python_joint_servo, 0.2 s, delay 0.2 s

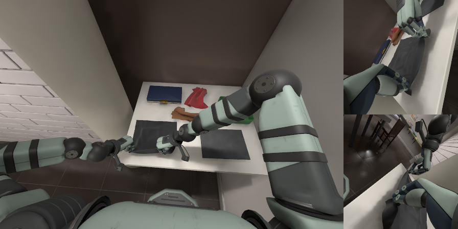R joints 111 1 35 112 -4 4 -80, 352 63 44, 0 0 -100, -1 100 0, 0, tips 16 39 105, 22 46 107, 5 38 104, -9 36 47. L joints 107 78 36 139 19 36 -84, 347 227 43, 0 0 -100, -90 43 0, 0, tips 12 -36 105, 20 -41 105, 5 -39 105, -8 -36 47. Torso joints 786. Base. Head 5 54. Camera 127 8 669, 58 5 -81, 8 -100 0
right.servo_j([1.944, 0.020, 0.602, 1.957, -0.077, 0.074, -1.392])
right.gripper.move(0.000)
right.move_thumb(0.016, 0.039, 0.105)
right.move_index(0.022, 0.046, 0.107)
right.move_middle(0.005, 0.038, 0.104)
right.move_ring(-0.009, 0.036, 0.047)
left.servo_j([1.864, 1.359, 0.629, 2.434, 0.338, 0.636, -1.464])
left.gripper.move(0.000)
left.move_thumb(0.012, -0.036, 0.105)
left.move_index(0.020, -0.041, 0.105)
left.move_middle(0.005, -0.039, 0.105)
left.move_ring(-0.008, -0.036, 0.047)
torso.move(0.786)
base.move(0.000, 0.000, 0.000)
head.move(0.080, 0.949)

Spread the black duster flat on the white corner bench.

right.servo_j([1.917, 0.004, 0.595, 1.980, -0.084, 0.121, -1.407])
right.move_thumb(0.018, 0.073, 0.086)
right.move_index(0.015, 0.027, 0.098)
right.move_middle(0.003, 0.025, 0.095)
right.move_ring(-0.008, 0.036, 0.047)
left.servo_j([1.800, 1.375, 0.600, 2.455, 0.241, 0.704, -1.522])
left.move_thumb(0.017, -0.068, 0.086)
left.move_index(0.015, -0.026, 0.097)
left.move_middle(0.003, -0.025, 0.095)
left.move_ring(-0.008, -0.035, 0.048)
